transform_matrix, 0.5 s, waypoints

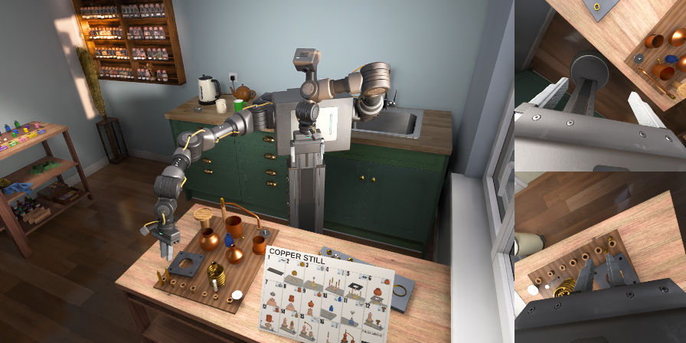R 596 -658 161, 20 -15 -97, -63 -78 -1, 24. L 310 -62 386, 0 0 -100, 0 -100 0, 110. Base. Camera 1572 -279 1079, -86 0 -51, 4 100 -7
right matrix: 0.753 -0.627 0.201 0.596 -0.608 -0.779 -0.154 -0.658 0.253 -0.007 -0.967 0.161; gripper: 0.024
left matrix: 1.000 0.000 0.000 0.310 0.000 -1.000 0.000 -0.062 0.000 0.000 -1.000 0.386; gripper: 0.110
base: 0.000 0.000 0.000

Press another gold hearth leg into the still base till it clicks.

right matrix: 0.748 -0.633 0.199 0.597 -0.612 -0.774 -0.161 -0.675 0.256 -0.001 -0.967 0.131
base: 0.000 0.000 -0.001
